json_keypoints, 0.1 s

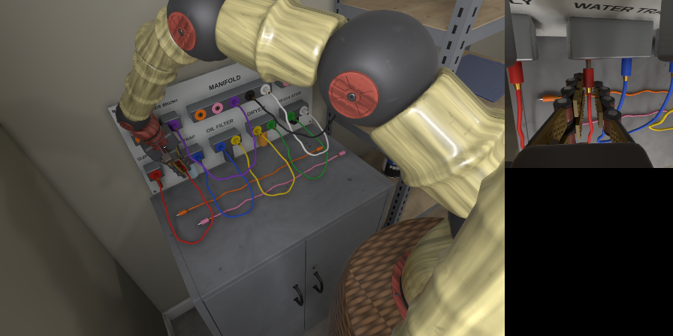R 714 336 149, 20 -23 -95, 16 -95 26, 13. Base. Camera -45 309 781, 71 -19 -68, -36 -93 -11
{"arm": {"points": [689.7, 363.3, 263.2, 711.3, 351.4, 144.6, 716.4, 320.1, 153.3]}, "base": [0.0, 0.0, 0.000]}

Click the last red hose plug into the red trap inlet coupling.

{"arm": {"points": [698.1, 365.3, 264.4, 722.4, 348.2, 147.7, 725.7, 328.9, 152.9]}}
